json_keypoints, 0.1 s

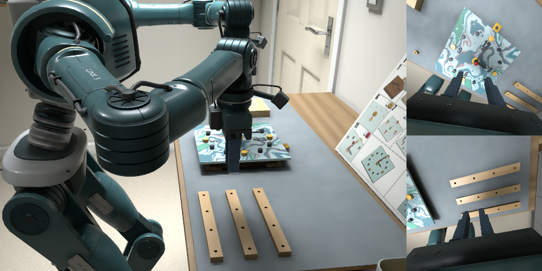R 345 -259 121, 0 1 -100, 1 -100 -1, 21. L 395 4 156, 0 0 -100, 35 -94 0, 48. Base. Camera 218 -958 498, 9 91 -41, 99 -10 0
{"right": {"points": [344.9, -259.6, 240.7, 345.4, -238.3, 120.9, 345.6, -279.6, 120.6]}, "left": {"points": [394.5, 4.1, 276.2, 406.8, -27.7, 156.2, 382.7, 35.9, 156.1]}, "base": [0.0, 0.0, 0.000]}

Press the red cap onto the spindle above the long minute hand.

{"right": {"points": [345.0, -259.7, 240.7, 345.4, -238.6, 120.9, 345.6, -279.4, 120.6]}, "left": {"points": [385.0, 1.3, 306.8, 393.7, -35.3, 186.7, 375.8, 38.5, 186.9]}, "base": [0.1, -0.1, 0.000]}
